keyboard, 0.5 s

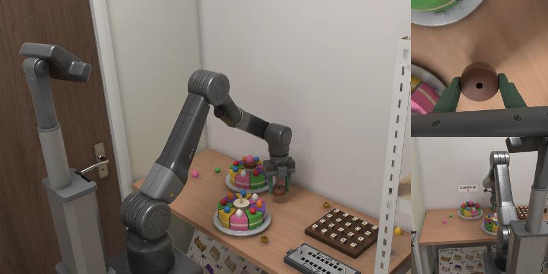R 215 938 1550, 0 100 0, 98 0 20, 54. Base. Camera 999, -3 41 91, 100 7 0

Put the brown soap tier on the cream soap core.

> a70 r69 s49 x10
